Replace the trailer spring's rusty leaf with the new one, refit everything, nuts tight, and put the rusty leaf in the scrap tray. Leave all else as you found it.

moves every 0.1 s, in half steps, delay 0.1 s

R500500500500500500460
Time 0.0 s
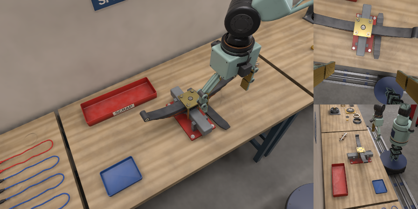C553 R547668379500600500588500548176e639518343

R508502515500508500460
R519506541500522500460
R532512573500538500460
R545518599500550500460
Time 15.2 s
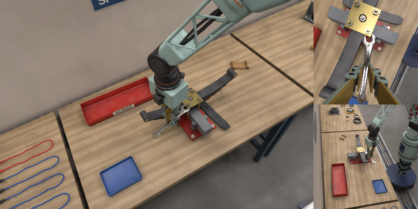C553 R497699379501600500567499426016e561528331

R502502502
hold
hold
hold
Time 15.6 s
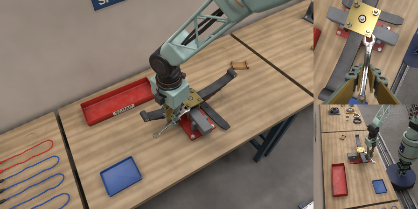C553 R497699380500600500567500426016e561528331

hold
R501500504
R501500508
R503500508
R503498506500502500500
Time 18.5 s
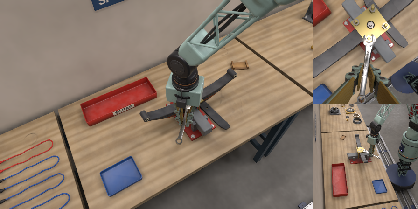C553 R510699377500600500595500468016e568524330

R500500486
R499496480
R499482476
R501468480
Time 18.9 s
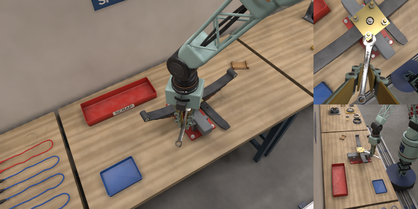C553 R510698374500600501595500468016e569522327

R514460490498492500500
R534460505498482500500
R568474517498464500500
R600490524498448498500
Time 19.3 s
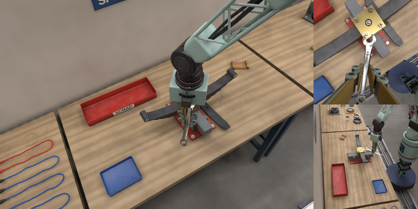C553 R517691374499600500599501483016e577517324

R609502527500444498500
R602510524500450498500
R567530515501466496500
R531546508501482494500
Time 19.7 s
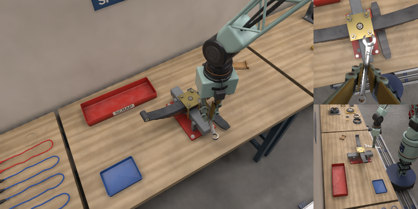C553 R538693379497600499598503518016e587514328

R505542507
R495522509
R495508507
hold
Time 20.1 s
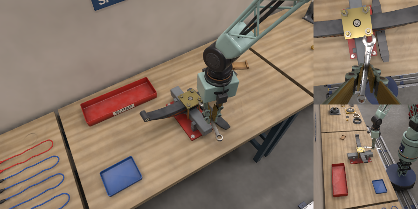C553 R538700380501600500598500521016e583517332

hold
hold
R498498502
R495498503
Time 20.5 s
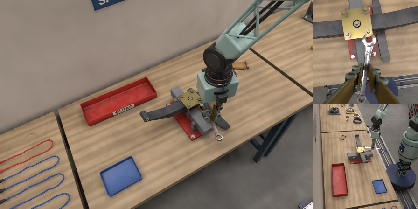C553 R538699380500600500598500521016e583517332

R497498506
R497500506
R497500508
R495500509
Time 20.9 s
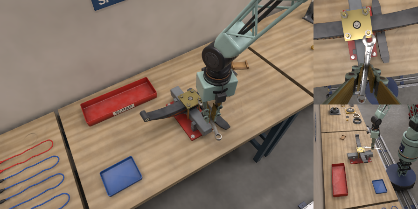C553 R537699382500600500598500521016e583518332

R497498506
hold
hold
hold
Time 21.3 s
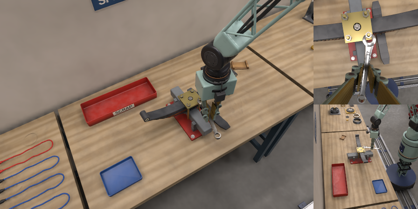C553 R537699382500600500598500521016e583518333

R497500508
R492500513
R494500513
R499500508500496500500
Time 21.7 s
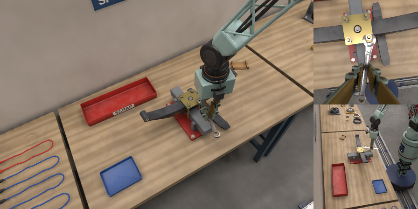C553 R536699384500600500598500521016e582519334

R513498508502480500500
R527498510502464500500
R538498515500450498500
R543498522502442498500
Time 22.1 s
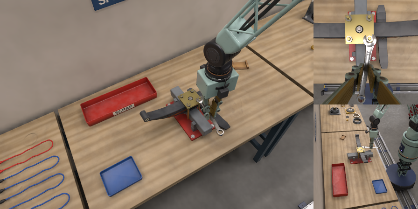C553 R540700386498600499591502542017e585518335

R541498526503446496500
R533498525503452496500
R518498515503472494500
R507498505
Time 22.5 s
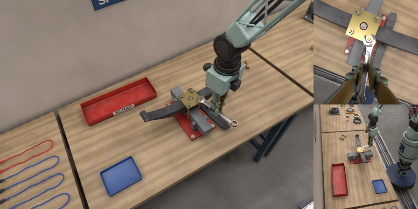C553 R547699391499600499572502569016e589518338

hold
R500500500502500500500
hold
hold
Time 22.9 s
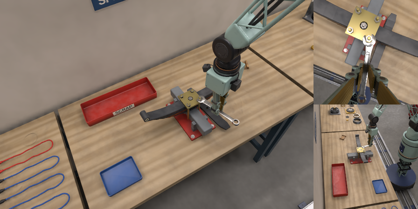C553 R547699391500600500572500569016e588518337

R500498500
hold
hold
R498498500
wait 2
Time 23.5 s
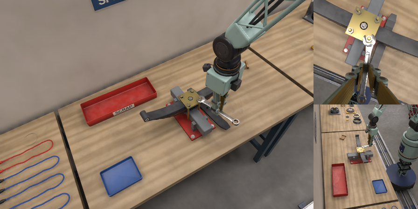C553 R547699391500600500572500569016e588518337

hold
R499500496500504500500
R497500494500508500500
R499498494500506500500
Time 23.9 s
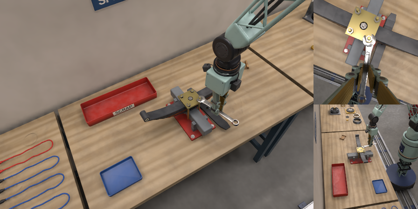C553 R546699390500600501575500567016e588518337

R505498495
R513498492
R518496488
R520484487
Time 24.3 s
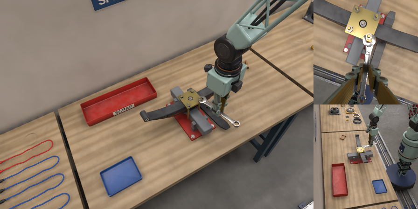C553 R549699389500600500575500566016e590517336

R518470488498498498500
R509456505498490498500
R498452528498476498500
R490460555498454500500
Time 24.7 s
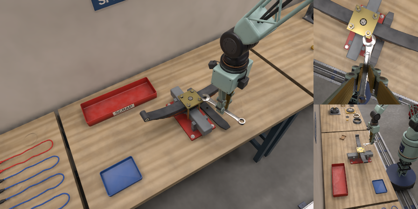C553 R551691390500600500569500573016e594513331

R487472579500438500500
R488478591500430500500
R488480591502428500500
R488480591504428501500
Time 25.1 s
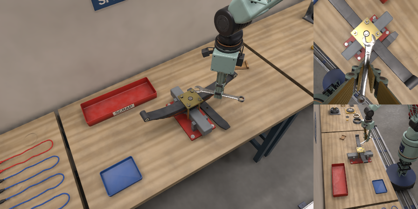C553 R548685408500600498525502597016e594517340

R486484591504426501500
R485488593504426501500
R487494595504426501500
R488508591504426503500
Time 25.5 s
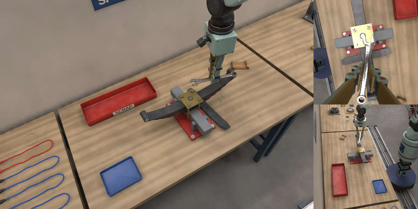C553 R545682428501600498469502595016e592524350

R489532583504432503500
R491556569504446503500
R492574541506466501500
R496572516506484501500
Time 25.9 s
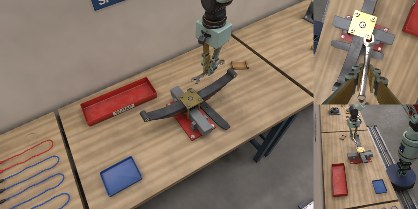C553 R543693442501600497434503575016e588534364

R494548497
R495520491
R497504492
hold
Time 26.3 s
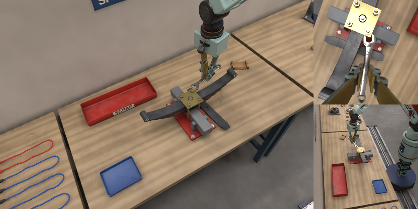C553 R542699442500600500433500574016e586536365

hold
hold
R499500496
R499500494
R497498494
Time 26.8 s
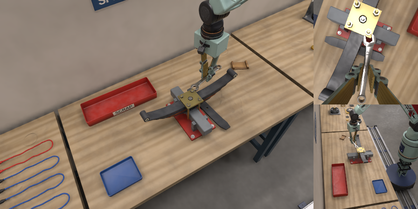C553 R542699441500600500433500574016e586536365

R497498494
R495498491
R493500491
hold
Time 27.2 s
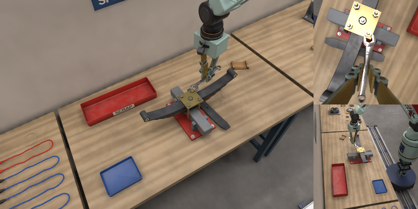C553 R541699440500600500433500574016e585535364

hold
R500498500500500502500
hold
hold
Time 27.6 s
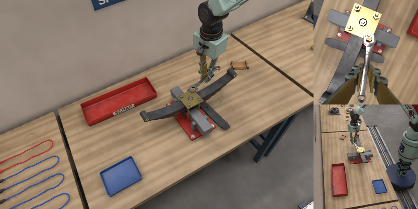C553 R541699439500600500433500574016e585535364

R495500493
R492500487
R491498489
R495498495500496500500
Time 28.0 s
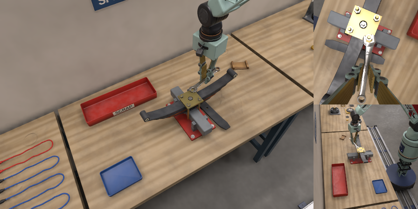C553 R540699437500600500433500574016e585535363

R487500508498480500500
R477500519498464500500
R466500526502450502500
R460498527505442505500
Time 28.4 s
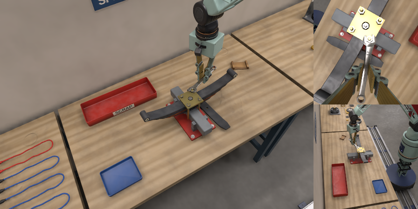C553 R536699440502600497418503557016e582539366

R459498521505444505500
R462500515503452505500
R477500507503472505500
R492500503503490505500
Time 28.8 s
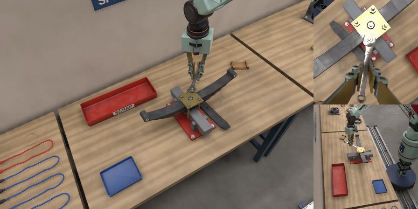C553 R529699444501600499404502527016e578541367

hold
hold
hold
hold
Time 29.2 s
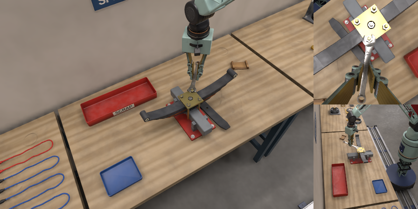C553 R528699444499600500404499527016e579541366

R504500499498506498500
R508500499500510498500
R506500503
R503498508500502500500
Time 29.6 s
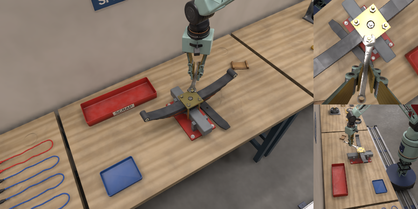C553 R529699444500600500405500532016e579540366

R502498516
R501496522
R501484522
R503470521500502500500
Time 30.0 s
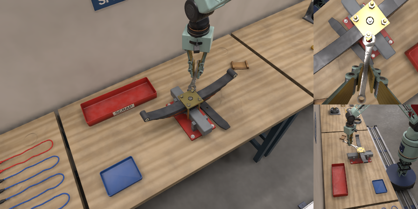C553 R530698448501600499405501532016e579542368

R510456517502516502500
R518454517502534500500
R532466520500556500500
R543482528500572500500
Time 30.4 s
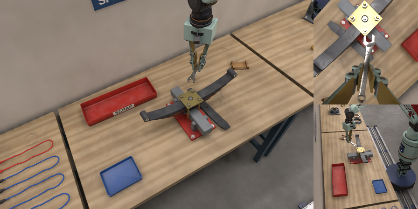C553 R534689452500600500416500554016e583539367

R546492531498578500500
R545492528500580500500
R544494530500580498500
R546492531500580498500
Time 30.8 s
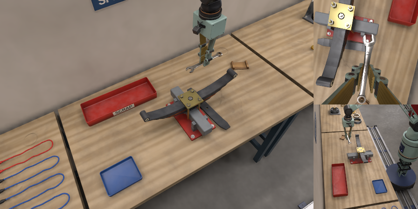C553 R544688458499600500462500592016e589539370

R546494531500580498500
R547494529500580498500
R545492528502578498500
R545492528502578500500
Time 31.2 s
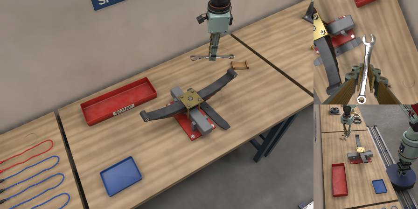C553 R554687465500600500521500598016e594539373

R545492528500580500500
R546494531500580498500
R544494530500578498500
R547496529500578498500
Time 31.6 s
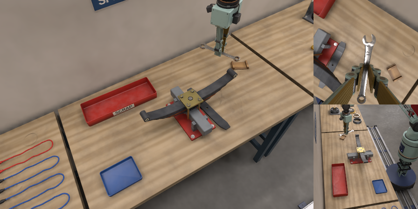C553 R563685471500600500573500568016e600540376

R547502529502580500500
R544510530502580500500
R544518530500580498500
R544530530500580498500
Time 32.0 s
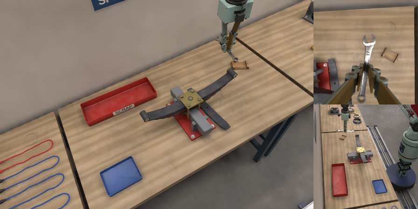C553 R573687477500600500599500515016e605543381

R547544529502580498500
R547554529502580500500
R547560529502580500500
R544562530502578500500
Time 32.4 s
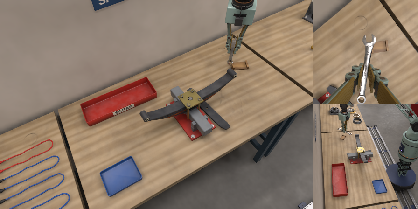C553 R583698484500600499589500455016e609549389

R545564528502578498500
R544564530502580498500
R545564528502580498500
R547564529502580498500
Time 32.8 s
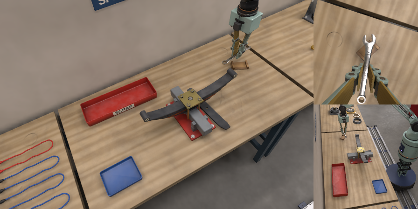C553 R593712490500600499548499412016e613559397

R545566528504578501500
R543566528504572501500
R530558518502550498500
R513550508502524498500
